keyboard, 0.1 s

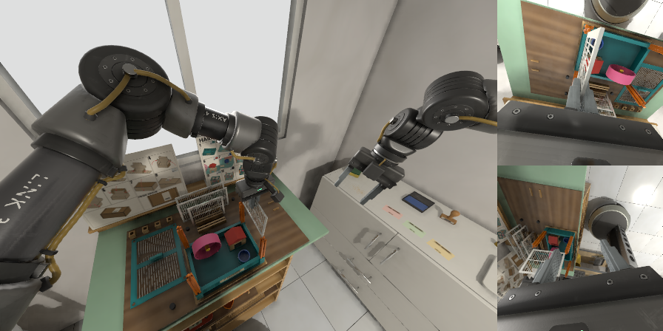R 301 372 342, -31 95 -2, 71 22 -67, 70. L 16 466 370, -4 100 9, -89 0 -46, 3. Base. Camera 1619, 0 63 78, 100 0 0

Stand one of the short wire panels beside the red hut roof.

L> a1 f3 w2 k1 x3
